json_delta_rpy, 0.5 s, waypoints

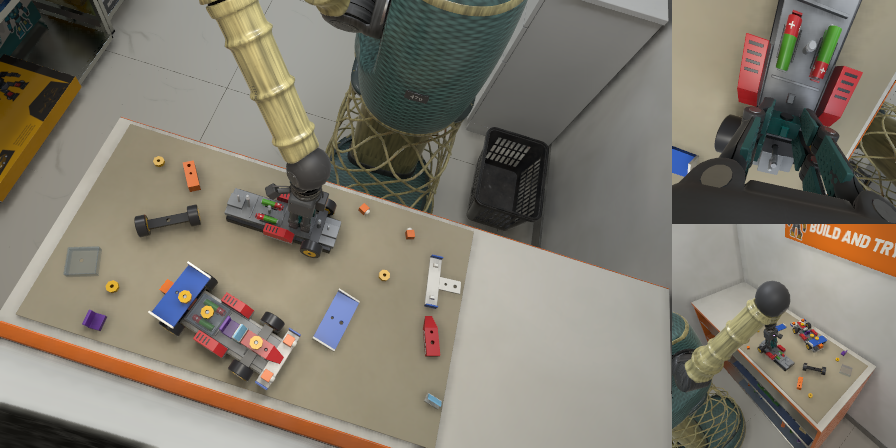R 565 -187 77, 0 -1 -100, -100 3 0, 33. Base. Camera 1020 -96 1083, -42 -1 -91, -26 96 11

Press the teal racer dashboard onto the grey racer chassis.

{"arm": {"position": {"x": 0.2, "y": 0.3, "z": -8.9}, "rotation": {"roll": 0.8, "pitch": -0.4, "yaw": -0.1}, "grip": 0.00}}
